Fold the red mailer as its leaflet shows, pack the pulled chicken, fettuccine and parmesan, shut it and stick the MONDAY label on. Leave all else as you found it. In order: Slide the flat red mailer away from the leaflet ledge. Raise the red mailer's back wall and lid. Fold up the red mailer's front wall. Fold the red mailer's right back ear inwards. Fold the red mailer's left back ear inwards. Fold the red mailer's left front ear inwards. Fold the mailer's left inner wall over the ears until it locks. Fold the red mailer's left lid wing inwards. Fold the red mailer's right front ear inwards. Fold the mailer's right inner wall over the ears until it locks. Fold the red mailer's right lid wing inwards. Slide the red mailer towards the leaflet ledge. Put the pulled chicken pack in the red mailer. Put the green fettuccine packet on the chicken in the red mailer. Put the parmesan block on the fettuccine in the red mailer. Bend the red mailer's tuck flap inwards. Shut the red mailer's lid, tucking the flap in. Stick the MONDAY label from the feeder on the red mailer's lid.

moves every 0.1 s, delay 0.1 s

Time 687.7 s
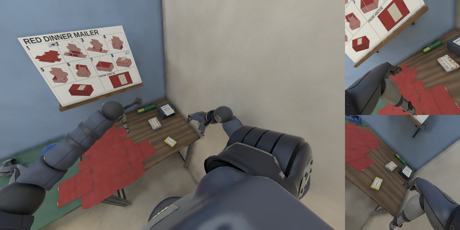C549 R532640347500600500438500578096t515488623i521606624m504606625r487607622l472604602e592618269 L434624342500600500562500422096t515512623i521394624m504394625r487393622l472396602e404590257 E462549

hold
E510500
E535500
E569500
E600500
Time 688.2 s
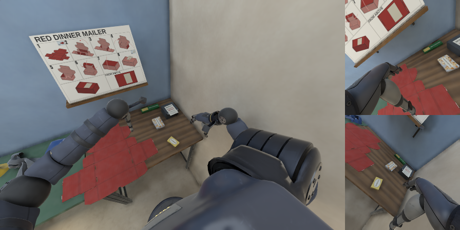C549 R546640343500600500448500585096t515488623i521606624m504606625r487607622l472604602e596618258 L447623349500600500552500415096t515512623i521394624m504394625r487393622l472396602e407590268 E468549

E617500
E614500
E592500
E557500
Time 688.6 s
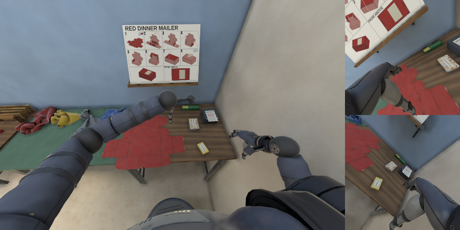C549 R591640309500600500492500600096t515488623i521606624m504606625r487607622l472604602e598618211 L507624360500600500508500400096t515512623i521394624m504394625r487393622l472396602e434590305 E495549

hold
hold
hold
hold
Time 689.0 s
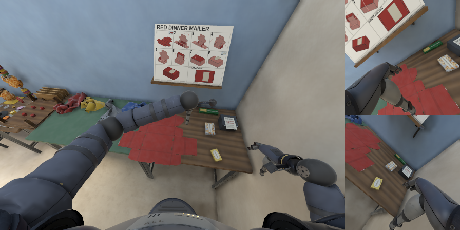C549 R598640300500600500501500600096t515488623i521606624m504606625r487607622l472604602e595618201 L519624358500600500499500400096t515512623i521394624m504394625r487393622l472396602e442590311 E501549

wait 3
B500500504
B500500511
B501500520
L498500500 B501500528
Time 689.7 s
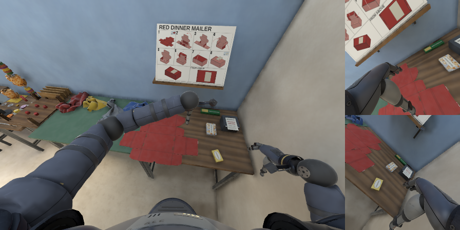C549 R598640300500600500501500600096t515488623i521606624m504606625r487607622l472604602e595618201 L519623358500600500499500400096t515512623i521394624m504394625r487393622l472396602e441590312 E501549

R498500501 B501500535
B502500542
B502500549
B502500555
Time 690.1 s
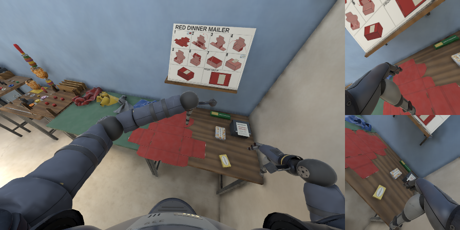C549 R598640300500600500501500600096t515488623i521606624m504606625r487607622l472604602e595618201 L519624358500600500499500400096t515512623i521394624m504394625r487393622l472396602e441590311 E501549

L499500500 B502500560
R499499500 B503500565
R499499501 B503500571
B503500575
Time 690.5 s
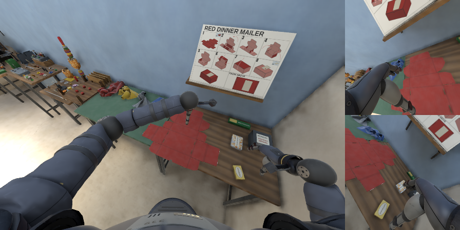C549 R598640300500600500501500600096t515488623i521606624m504606625r487607622l472604602e594618199 L518624358500600500499500400096t515512623i521394624m504394625r487393622l472396602e444590313 E501549

L499500501 B503500578
B503500581
B503500584
B503500585
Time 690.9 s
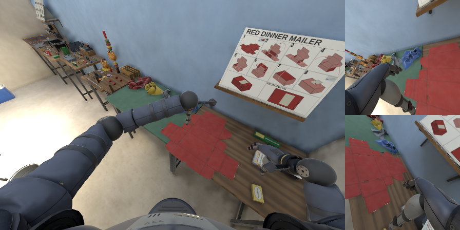C549 R598640300500600500501500600096t515488623i521606624m504606625r487607622l472604602e595618202 L518624358500600500499500400096t515512623i521394624m504394625r487393622l472396602e441590311 E501549

B503500586
R499500500 B503500586
B503500586
B504500585
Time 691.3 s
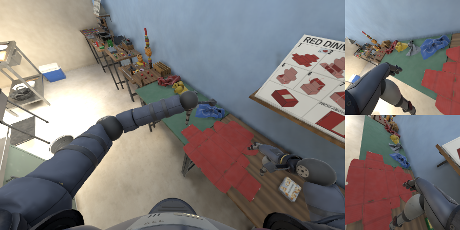C549 R598640300500600500501500600096t515488623i521606624m504606625r487607622l472604602e595618198 L518624358500600500499500400096t515512623i521394624m504394625r487393622l472396602e444590313 E501549

B504500583
B503500579
B503500576
B503500572
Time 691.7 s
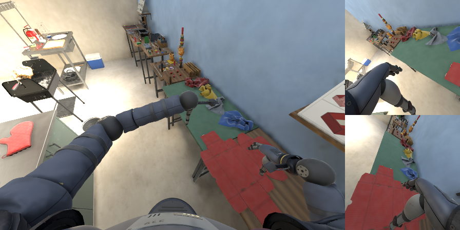C549 R598640300500600500501500600096t515488623i521606624m504606625r487607622l472604602e595618201 L518624358500600500499500400096t515512623i521394624m504394625r487393622l472396602e441590311 E501549

B503500567
R501500499 L500500499 B502500561
B502500556
B502500550
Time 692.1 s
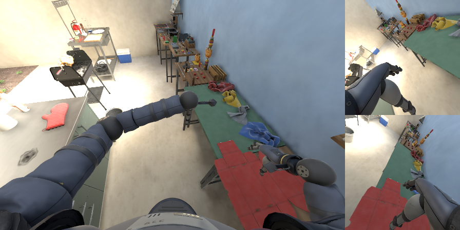C549 R598640300500600500501500600096t515488623i521606624m504606625r487607622l472604602e595618201 L519624358500600500499500400096t515512623i521394624m504394625r487393622l472396602e441590311 E501549

B502500543
L501500500 B501500536
B501500529
B501500521
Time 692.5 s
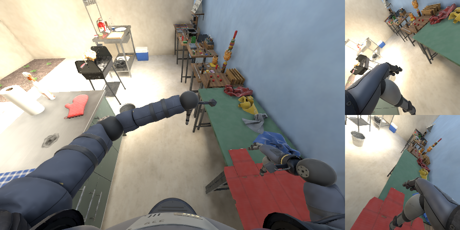C549 R598640300500600500501500600096t515488623i521606624m504606625r487607622l472604602e595618201 L519624358500600500499500400096t515512623i521394624m504394625r487393622l472396602e441590311 E501549

R501500499 L501499499 B501500513
R501500499
B506500496
B518500484
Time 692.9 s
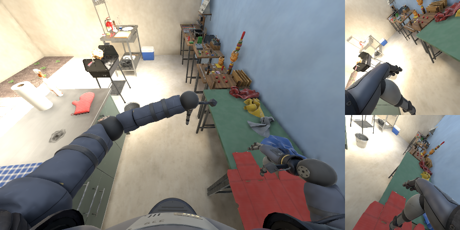C549 R598640300500600500501500600096t515488623i521606624m504606625r487607622l472604602e595618202 L519623358500600500499500400096t515512623i521394624m504394625r487393622l472396602e442590312 E501549

B532499470
R501502504 L502503506 B544499459
B553498452
B560497446
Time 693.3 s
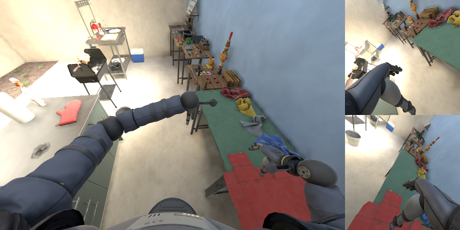C549 R599640300500600500502500600096t515488623i521606624m504606625r487607622l472604602e595618201 L519623358500600500499500400096t515512623i521394624m504394625r487393622l472396602e442590312 E501549

R501500501 B563497442
L502499498 B562497444
B558497447
B552498452
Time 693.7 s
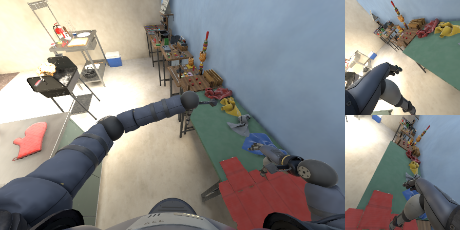C549 R598640299500600500501500600096t515488623i521606624m504606625r487607622l472604602e595618200 L519624358500600500499500400096t515512623i521394624m504394625r487393622l472396602e442590311 E501549

B542498462
L499499498 B530499472
B516499485
R499498496 L498497495 B504500495
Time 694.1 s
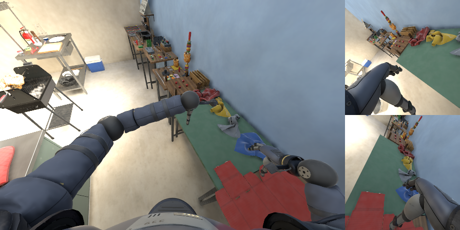C549 R598640299500600499501501600096t515488623i521606624m504606625r487607622l472604602e595618199 L519624358500600499499499400096t515512623i521394624m504394625r487393622l472396602e442590309 E501549

R498498496 B497500493
B494500484
B491500473
R502501500 L502501501 B488500464
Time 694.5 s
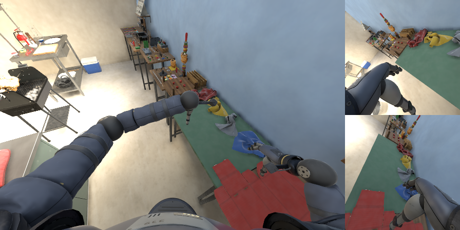C549 R598640300500600500501500600096t515488623i521606624m504606625r487607622l472604602e596618203 L519623358500600500499500400096t515512623i521394624m504394625r487393622l472396602e441590311 E501549

B485500456
B483501449
B480501443
L500499497 B478501437
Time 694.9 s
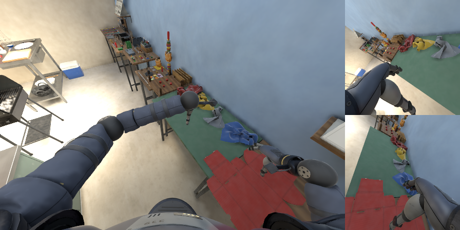C549 R598640300500600500501500600096t515488623i521606624m504606625r487607622l472604602e595618201 L519624358500600500499500400096t515512623i521394624m504394625r487393622l472396602e442590311 E501549

R500499499 B476501432
B475502426
B473502421
L501499499 B472502418
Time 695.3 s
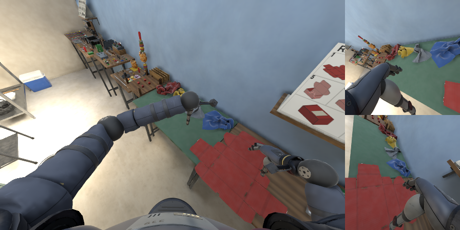C549 R599640299500600500501500600096t515488623i521606624m504606625r487607622l472604602e595618200 L519624358500600500499500400096t515512623i521394624m504394625r487393622l472396602e442590311 E501549

R500500498 B471502417
B470502414
B470503413
B470503414
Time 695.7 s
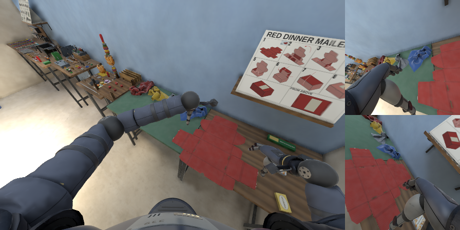C549 R599640300500600500501500600096t515488623i521606624m504606625r487607622l472604602e595618201 L519624358500600500499500400096t515512623i521394624m504394625r487393622l472396602e442590311 E501549

B471503417
B471502420
B472502423
B474502426
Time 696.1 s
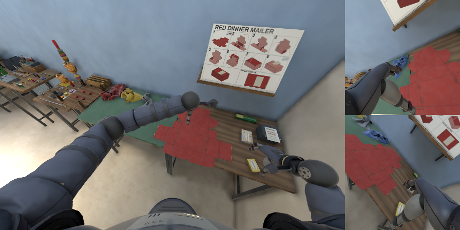C549 R599640299500600500501500600096t515488623i521606624m504606625r487607622l472604602e595618201 L519624358500600500499500400096t515512623i521394624m504394625r487393622l472396602e442590311 E501549

B476502430
B478502437
B480502444
L498500501 B482501451
